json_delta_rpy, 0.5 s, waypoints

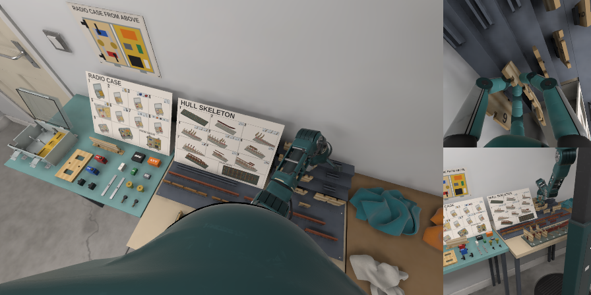R 539 -265 893, 10 -2 -99, -34 94 -5, 5, tips 0 -10 151, 11 6 153, -8 5 151. Base. Camera 98 11 1642, 52 9 -85, 16 -99 0

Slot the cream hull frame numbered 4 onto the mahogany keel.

{"arm": {"position": {"x": 0.5, "y": 0.4, "z": 23.3}, "grip": 0.00, "thumb": {"thumb_x": 0.0, "thumb_y": 4.4, "thumb_z": -3.8}, "index": {"index_x": -11.2, "index_y": -6.1, "index_z": -5.1}, "middle": {"middle_x": 5.0, "middle_y": -2.9, "middle_z": -4.1}}}
